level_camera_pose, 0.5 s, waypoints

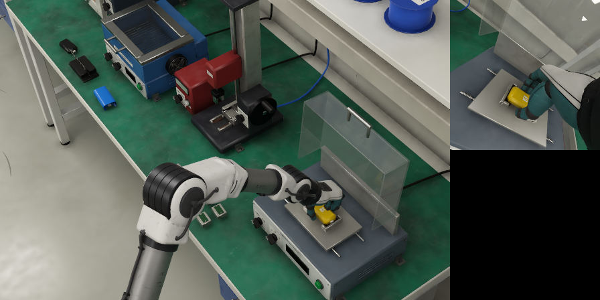R 153 1574 1203, 0 100 0, 83 0 56, 44, tips 15 16 124, 24 76 125, 7 76 125, -10 43 56. Camera 1701, -5 74 67, 100 7 0
R538894551500600500583500556044t500500500i500500500m500500500r500500500

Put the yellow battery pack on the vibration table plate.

R538888550500600500583500556083t500479500i500522500m500523500r500497508
